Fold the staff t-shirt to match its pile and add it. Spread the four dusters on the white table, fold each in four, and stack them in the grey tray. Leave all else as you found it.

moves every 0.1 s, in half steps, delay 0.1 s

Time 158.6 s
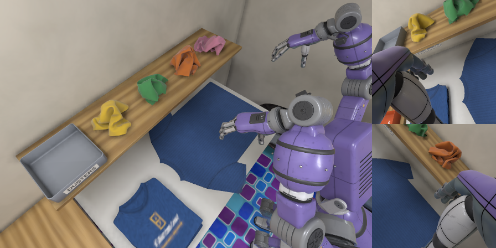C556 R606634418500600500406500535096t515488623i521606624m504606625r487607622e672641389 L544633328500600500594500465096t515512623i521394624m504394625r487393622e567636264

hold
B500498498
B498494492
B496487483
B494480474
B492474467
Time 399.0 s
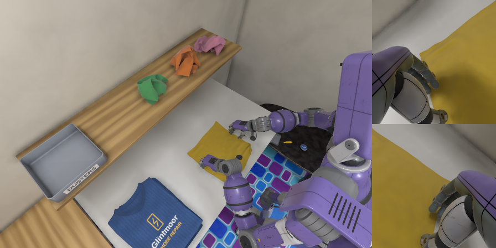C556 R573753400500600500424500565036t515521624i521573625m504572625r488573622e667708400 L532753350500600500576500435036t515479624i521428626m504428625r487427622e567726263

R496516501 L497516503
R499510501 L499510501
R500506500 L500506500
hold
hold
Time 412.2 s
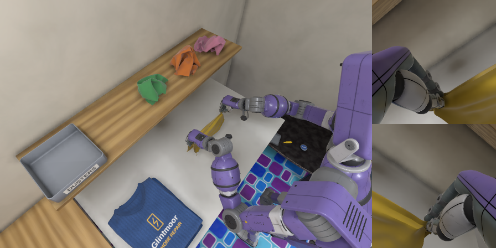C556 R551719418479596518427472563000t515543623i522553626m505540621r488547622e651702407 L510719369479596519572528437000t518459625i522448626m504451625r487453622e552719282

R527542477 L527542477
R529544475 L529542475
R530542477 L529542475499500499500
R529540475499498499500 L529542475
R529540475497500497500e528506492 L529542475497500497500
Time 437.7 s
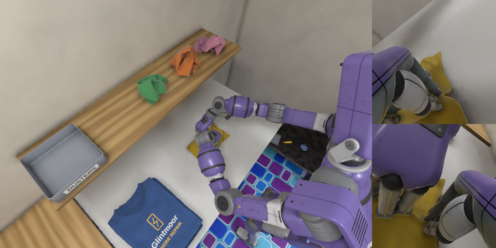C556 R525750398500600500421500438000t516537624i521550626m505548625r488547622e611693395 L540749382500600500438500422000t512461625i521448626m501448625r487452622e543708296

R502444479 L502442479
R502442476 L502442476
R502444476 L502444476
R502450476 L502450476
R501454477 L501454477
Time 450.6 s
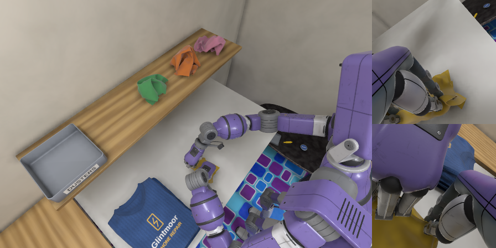C556 R509739345501600500430501429000t516537624i521550626m505548625r488547622e595688380 L526739331500600500447500415000t512461625i521448626m501448625r487452622e540704247

R485534478e484490474 L486536477
R486532477e485492473 L488534478
R486532477e487492469 L488532478
R488532478e484494466 L486530477
R486528480e485494464 L488528478
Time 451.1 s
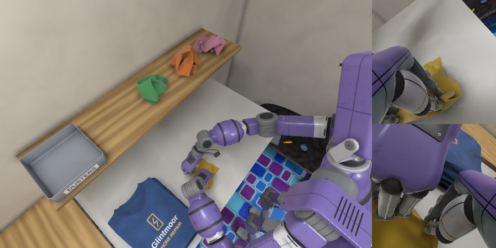C556 R506748339501600500430501429000t516537624i521550626m505548625r488547622e591686373 L522748325500600500447500415000t512461625i521448626m501448625r487452622e543704243

R488526481e488496462 L489526480
R488520484e490496460 L490520484
R490516487e492496463 L490516484
R495512489e494500473 L495512489
R497508491e498500483 L496506493
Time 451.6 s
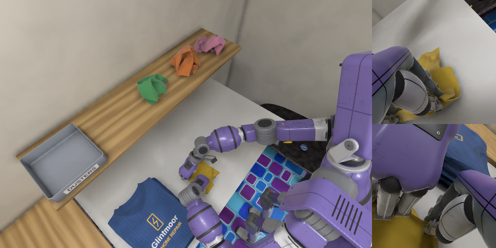C556 R503754335501600500430500429000t516537624i521550626m505548625r488547622e587685363 L519754320500600500447500415000t512461625i521448626m501448625r487452622e544704241

R499504496e499500490 L499504496
Re500500497
hold
hold
hold
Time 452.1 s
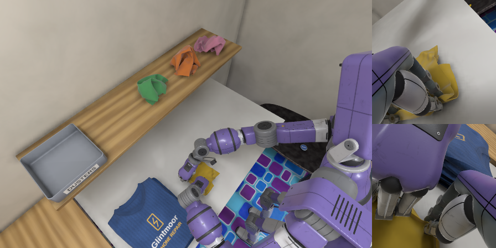C556 R502755334501600500430501429000t516537624i521550626m505548625r488547622e586685361 L519755319500600500447500415000t512461625i521448626m501448625r487452622e544704240

hold
hold
R500500503
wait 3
Rt504538479i497476487m500490494r500503500 L500500500t508458477i497524488m503511494r500499500
R500498500t501518492i499496497m499504498r499512501 L500498500t505480490i499506496m502500497r500490501
Rt499494499i500514500m499519500r499521501 L500496500t503508499i500486500m502487500r500482501
R500496500t499484501i500521500m499523501r500522500 Lt502518500i499481500m501484500r500481500
Rt499479502i500521499m499521501 L499496499t502522501i500480499m502481501r501489499
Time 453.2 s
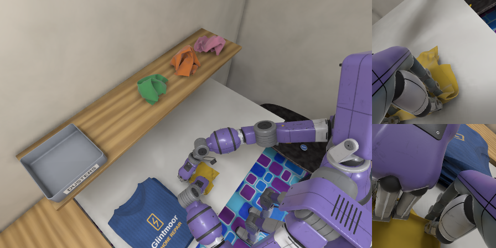C556 R502754334501600500430501429000t516539623i521554626m504554624r487558622e587685361 L519755319500600500447500415001t513460623i521445626m502444624r487443623e544704240

R500496500t499486501i500512499m500510500 Lt500514500i500489499m501489500r501491499
R499496499t500496500i500503500m500502500 L499496499t500504500i500497500m501496500
R500494500 L500494500
R501492499 L500492500r500499500
R500492500 L499492499i500501500
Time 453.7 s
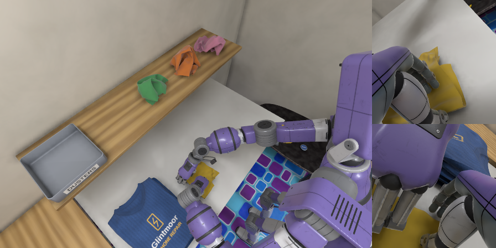C556 R502753334501600500430501429037t515521624i521573625m504573625r487572622e587685362 L519753319500600500447500415037t515479624i521427626m504427625r488427622e544704240

R500488497 L499488499
R501484499 L497484497
R501480501 L497480497
R500474500 L496476496
R500472497 L496474496
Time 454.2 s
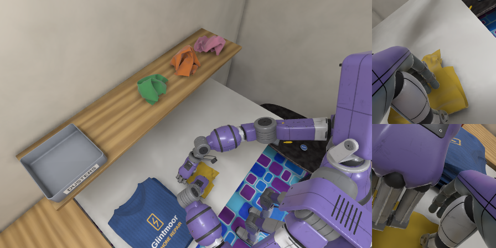C556 R502750334501600500430501429036t515521624i521572625m504572625r487572622e587684366 L518750319500600500447500415036t515479624i521428626m504428625r488427622e543702239

R501474499 L496474496
R501484501 L499482499
hold
R500500500 L500500500
hold
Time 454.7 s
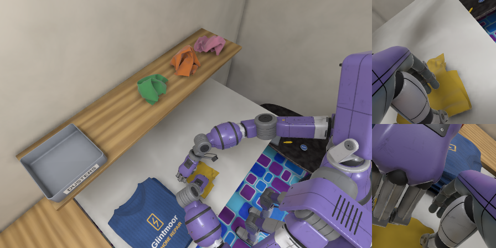C556 R502745334501600500430501429036t515521624i521572625m504572625r487572622e588682369 L518745318500600500447500415036t515479624i521428626m504428625r488427622e542701238

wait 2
R504494507500502500500 L499494499500496500500t500505500i500495500m500495500r500495500
R508486517499504501500 L497486497500492500500t500507500i500493500m500493500r500493500
R513478531500508503500 L493478496500488500500
R519474540500508500500 L493474496500486500500
R524472546500510500500e527486563 L492474497500484500500
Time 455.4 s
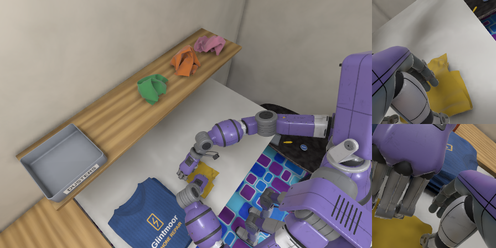C556 R504742337500600500428500431036t515521624i521572625m504572625r487572622e590682375 L517742317500600500452500412048t515485624i521422626m504421625r488421622e542699237

R529472547500510500500e531484564 L493478498500482500500
R534474550499512501500e539488570 L492480500501480499500
R538476552497516503500 L493484501501478499500
R542476556496522507500 L493486504503476500500
R547476558496526510500 L494486506504474502500
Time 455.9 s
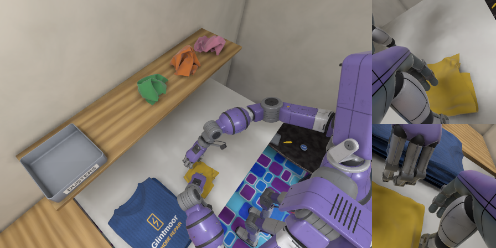C556 R512735349498600500421498439036t515521624i521572625m504572625r487572622e599679392 L515737317501600501467501406050t515486624i521421626m504421625r488420622e542697234

R552478561494526511500 L493488507504472499500
R555478564494528511500 L491488508504472499500
R559480571494528511500 L490490510503470500500
R560480572494528511500 L490492512504470502500
R563482575496528510500e595498545 L487492512506472500500
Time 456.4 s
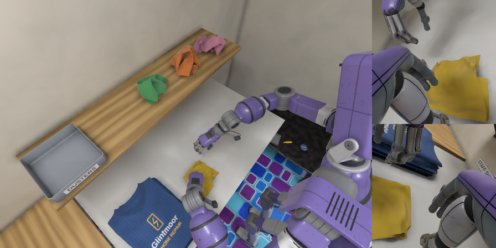C556 R525729366487599497409487460036t515521624i521572625m504572625r487572622e620680409 L513734319500600504492504400050t515486624i521421626m504421625r488420622e545697231

R565484577496528510500 L487494512504472499500
R570484582496528510500 L486496514503472500500e511518509
R573486582496528510500 L488498517503472500500
R562486571496522510500 L490496515504476502500
R545492551497516506500 L491498511503482500500
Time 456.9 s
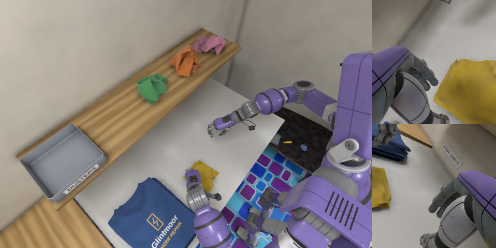C556 R542725386477597498404477485036t515521624i521572625m504572625r487572622e646680419 L509732323499600508517508402050t515486624i521421626m504421625r488420622e547701232

R522496526499508501500
R507500510500504500500
hold
R500500500500500500500
L501500501t500496500i500503500m500503500r500503500
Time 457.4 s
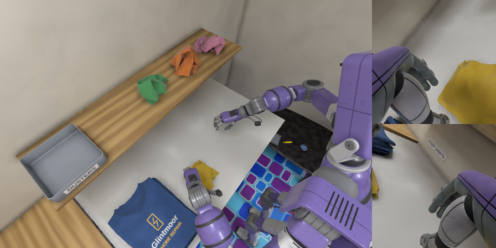C556 R548724393474596498404474493036t515521624i521572625m504572625r487572622e655680419 L508732324498600509525509404050t515486624i521421626m504421625r488420622e548702233

L501504510499494501500t500494500i500505500m500505500r500505500
L499508523497488500500i500506500m500505500r500505500
L499512534494480497500t500499500i500501500m500501500r500505500
L499516542493474496500t501490499i500506499m500503500r500503500
L502518545493470496500t500499500i500502500m500502500
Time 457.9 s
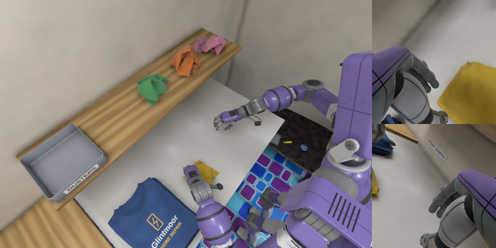C556 R548723393474596498404474493036t515521624i521572625m504572625r487572622e655680419 L508734329499600506535506406040t515481624i521426626m504425625r488426622e547705237

L502520542493470498500t500493499i500506499m500503500
L500522541493470498500t500503500i500499500m500501500
L499524537494472497500t500502500
L501524535494472497500
L503526533493472498500
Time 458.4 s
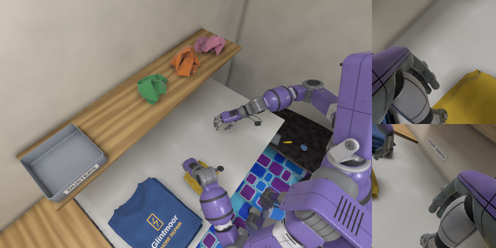C556 R548723393474596498404474493036t515521624i521572625m504572625r487572622e655680419 L508739340501600500558499419034t515478624i521429625m504428625r488427622e547712252

L503528530496476498500
L502530528499480499500
L502534526499484499500
L504534521497486500500
L501530513497488500500
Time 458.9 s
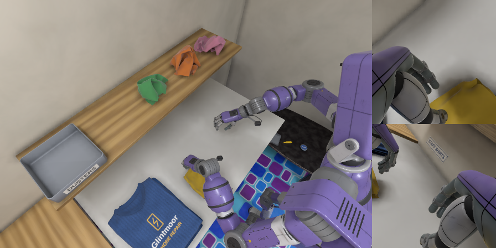C556 R548723393474596498404474493036t515521624i521572625m504572625r487572622e655680419 L509747347503600497573495431035t515478624i521428625m504428625r488427622e551718263

L501528504500492500500
L500524500
L500522500
L500518500
L500512500
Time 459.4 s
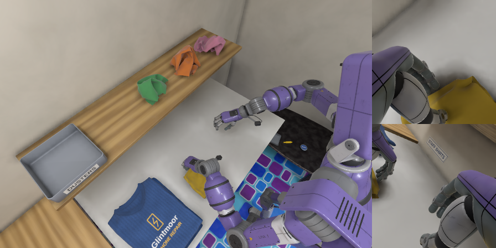C556 R548723393474596498404474493036t515521624i521572625m504572625r487572622e655680419 L509754348504600497576495435035t515478624i521428625m504428625r488427622e554720265

hold
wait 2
L500502500
L500506500
L500508500
L500508500
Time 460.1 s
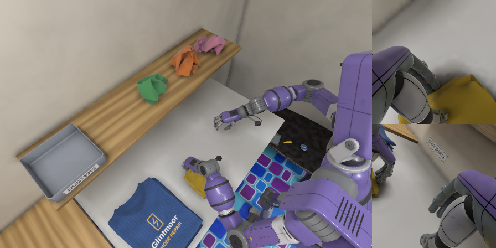C556 R548723393474596498404474493036t515521624i521572625m504572625r487572622e655680419 L509755348503600497576495435035t515478624i521428625m504428625r488427622e554720265

L500508500
L500508500
L501508499
L501508499
L501510499
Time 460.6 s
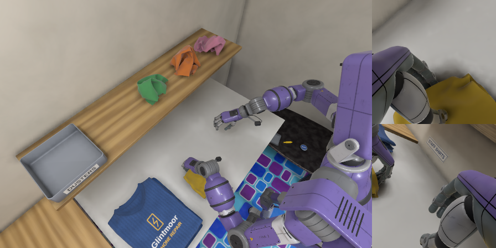C556 R548723393474596498404474493036t515521624i521572625m504572625r487572622e655680419 L509757348503600497576495435035t515478624i521428625m504428625r488427622e555720265

hold
L501510499
Lm500499500
Lt500501501i500499501
L501508499
Li500498501
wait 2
Li500497500
hold
Lt500501500
hold
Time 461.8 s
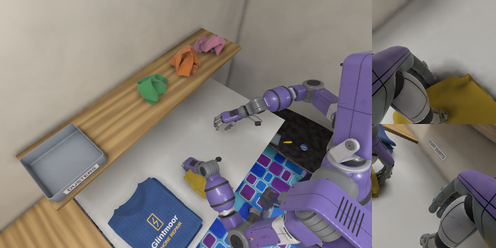C556 R548723393474596498404474493036t515521624i521572625m504572625r487572622e655680419 L509757348503600497576496435035t515478625i521428625m504427625r488427622e555720265

Lt500494499i500504500m500505500r500505500
Lt500494500
Li500504500r500505500
Lt500495500i500505500m500505500r500505500
L501508499t500494500i500505500r500505500
Li500505500m500505500r500505500
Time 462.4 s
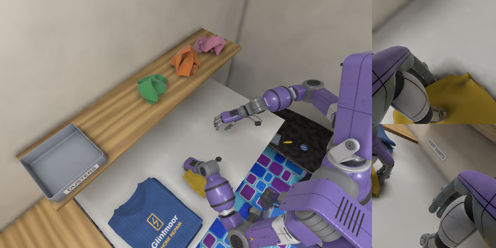C556 R548723393474596498404474493036t515521624i521572625m504572625r487572622e655680419 L509757348503600497576496435026t515474625i521432625m504434625r488434622e555720265

Lt500494500i500505500m500505500r500505500
Lt500498499i500505500m500505500r500505500
Li500505500m500505500r500505500
Li500506500m500505500r500505500
Li500506500m500505500r500505500
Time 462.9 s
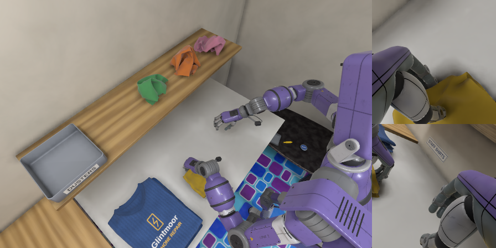C556 R548723393474596498404474493036t515521624i521572625m504572625r487572622e655680419 L509757348504600497576495435017t515473625i521440626m504441625r488442622e555720265

Li500506500m500505500r500506500
Li500507500m500505500r500506500
Li500507499m500505500r500506500
Li500508498m500505500r500505500
Lm500506500
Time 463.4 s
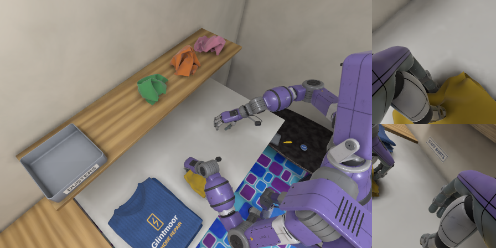C556 R548723393474596498404474493036t515521624i521572625m504572625r487572622e655680419 L509757348503600497576496435009t515473624i521449626m504449626r487450622e555720265

Lt502481495i499510496m500504497
Lt504465487i498518492m501508495
L501508499t506455477i497524486m501511492
L501508499t506458478i497525486
L501510499t506458478m501512494
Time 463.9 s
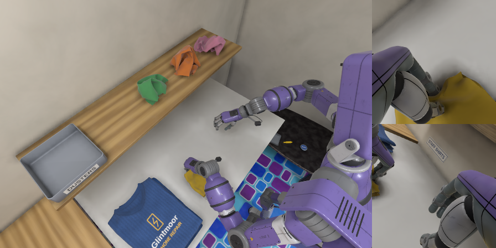C556 R548723393474596498404474493036t515521624i521572625m504572625r487572622e655680419 L509757348503600497576496435000t515467624i521453625m505452624r488453622e555720265

hold
Lt506458477i496526485m500513493
L501508499t506457477m502513493
Lm502513493
hold
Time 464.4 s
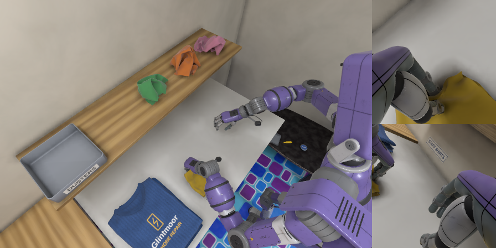C556 R548723393474596498404474493036t515521624i521572625m504572625r487572622e655680419 L509757348503600497576496435000t515467624i521452625m504453625r488453622e555720265

hold
Lm501514492
hold
hold
Lt506456476
hold
hold
L501508499
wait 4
L500500500
L501498499
L501490499
L503478497
L503466497503500503500
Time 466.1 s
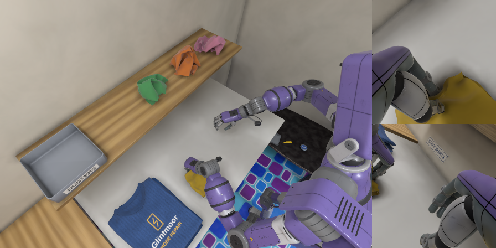C556 R548723393474596498404474493036t515521624i521572625m504572625r487572622e655680419 L510756348504600497576495435000t515466624i522452625m504452626r488453622e555720265

L504460496506500506500
L506456494507500507500
L507450493507500507500
L509444495505500509500i496526485
L506440494507500510500
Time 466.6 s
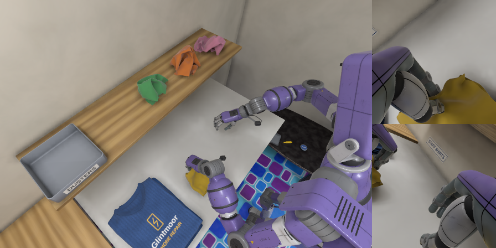C556 R548723393474596498404474493036t515521624i521572625m504572625r487572622e655680420 L511744347498600502576503435000t515466624i522452625m504452626r488453622e554720262

L504440496507498507500
L504438496507498507500
L500440497507496507500
L496440496507494510500
L494438494507494510500
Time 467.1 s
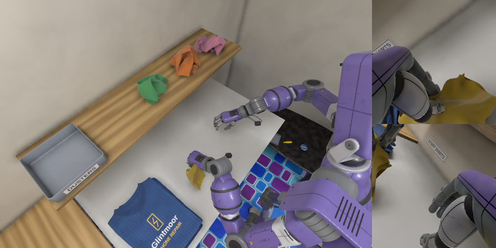C556 R548723393474596498404474493036t515521624i521572625m504572625r487572622e655680420 L511728346490599508577513437000t515466624i521452625m504452626r488453622e552718261

L492438491507494510500
L489436491505494509500
L486438491507494507500
L486448494506496506500
L489464494504496504500
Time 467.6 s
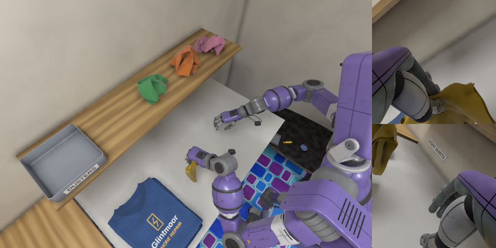C556 R548723393474596498404474493036t515521624i521572625m504572625r487572622e655680419 L508712344481597514578523442000t515466624i521452625m504452626r488453622e548716264

L494480497501498504500
hold
hold
L500500500
hold
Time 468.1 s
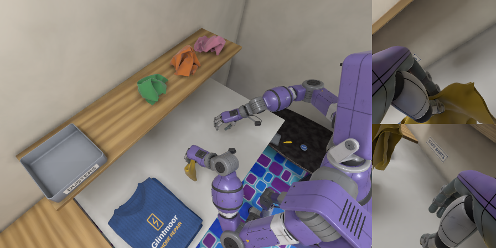C556 R548723393474596498404474493036t515521624i521572625m504572625r487572622e655680419 L507708343479597514579525444000t515466624i521452625m504452626r488453622e546715264

hold
hold
hold
hold
hold
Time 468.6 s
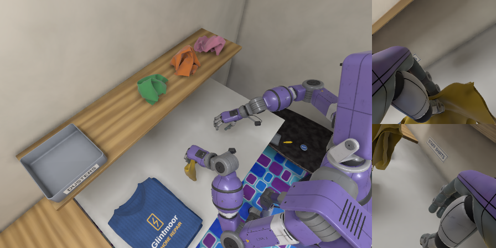C556 R548723393474596498404474493036t515521624i521572625m504572625r487572622e655680419 L507708343479597514578525443000t515466624i521452625m504452626r488453622e546715264

hold
hold
hold
hold
hold
hold
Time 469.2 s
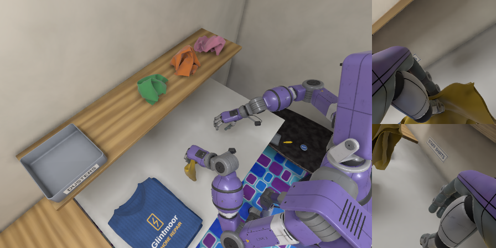C556 R548723393474596498404474493036t515521624i521572625m504572625r487572622e655680419 L507708343479597514578525443000t515466624i521452625m504452626r488453622e546715264

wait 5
R500484503500500503500 L496486498501498501500
R500462508500500506500 L492468497503496503500
R500438514500500508500 L486448494504492507500
R502424517500500508500 L483436491505490509500
R502416517498500510500 L482428490507490510500
R502416517498500510500 L482428487505490509500e466470516
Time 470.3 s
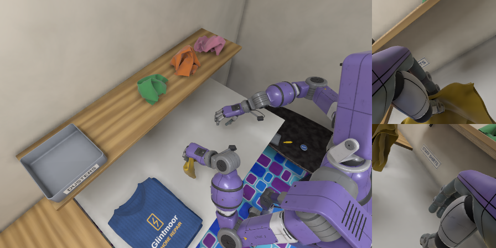C556 R548712395469595498405469493036t515521624i521572625m504572625r487572622e657675421 L504699342474595516580530448000t515466624i521452625m504452626r488453622e543712268

R504416518498498510500 L482426487504490510500
R505418517498498510500 L483426485504490510500
R507418516500500511500 L485426484507490510500
R510418516500500511500e518464505 L485424484507490510500
R512422513498500510500 L485426484505492509500
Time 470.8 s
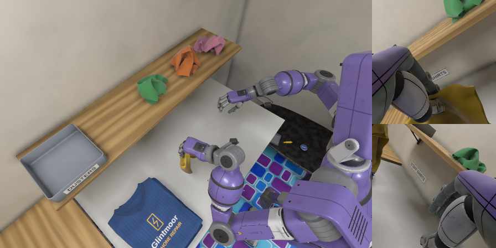C556 R549690400460592497409460493036t515521624i521572625m504572625r487572622e661667423 L500680339465592518581540457000t515466624i521452625m504452626r488453622e534704273

R512420513498500510500 L485424481504490510500
R511422512500500508500 L485424478503490509500
R512420513500500508500 L485422478503490509500
R514420512498500507500 L486422477504490510500e465438501
R515422513498500507500 L486422477504490510500e458418468
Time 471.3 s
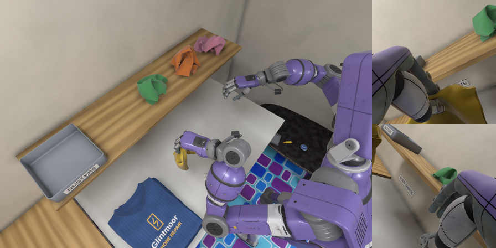C556 R551670403453588496412452493036t515521624i521572625m504572625r487572622e665659423 L495660334456588518581547466000t515466624i521452625m504452626r488453622e526692278

R517422512498500507500 L488420476503492509500e457404449
R518422510500500508500 L488420473503492509500e467404448
R518426510501500507500 L489422471504490510500e478412457
R520426512500500506500 L489420471505490509500e485420464
R517440509500500506500 L491434476504492507500e491438476
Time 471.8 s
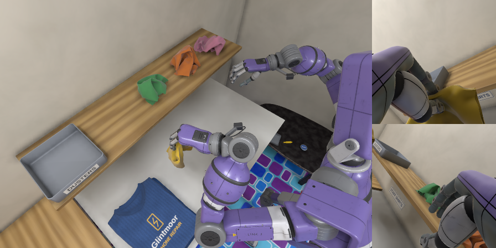C556 R556649406447585496416447493036t515521624i521572625m504572625r487572622e668653423 L492639327447583517579555474000t514466624i521452625m504452626r488453622e517670268

R513458505500500506500 L493452481503496506500e496458484
R506478503 L496474490
R501490501
hold
hold
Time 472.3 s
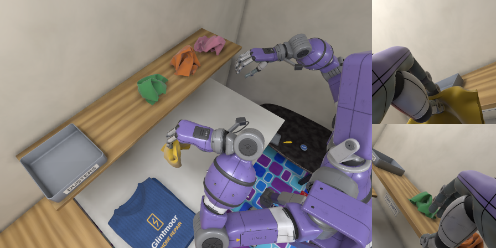C556 R558640407444583496417444493036t515521624i521572625m504572625r487572622e668651423 L490628323444581516578559478000t514466624i521452625m504452626r488453622e516660265

hold
hold
hold
hold
hold
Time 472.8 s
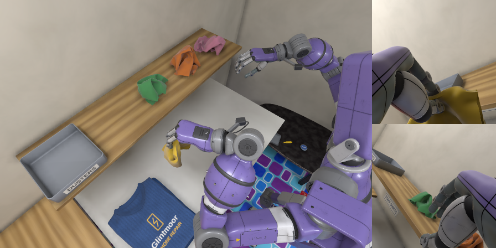C556 R558640407444583496417444493036t515521624i521572625m504572625r487572622e668651423 L490628323443581516578559478000t514466624i521452625m504452626r488453622e516660265

hold
hold
hold
hold
hold
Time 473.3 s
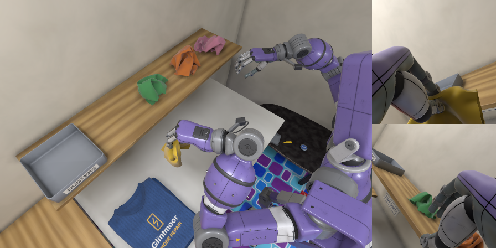C556 R558640407444583496417444493036t515521624i521572625m504572625r487572622e668651423 L490628323443581516578559478000t514466624i521452625m504452626r488453622e516660265

B502503500
B504508500
B507513500
B511518500
B514523500
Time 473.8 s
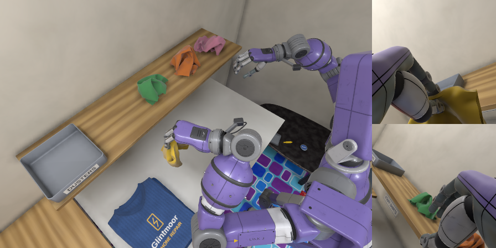C556 R556640406444583496418444493036t515521624i521572625m504572625r487572622e666651422 L488628322443581516578559478000t514466624i521452625m504452626r488453622e513660264

B516527499
B518531499
B520534500
B521537500
B522537500
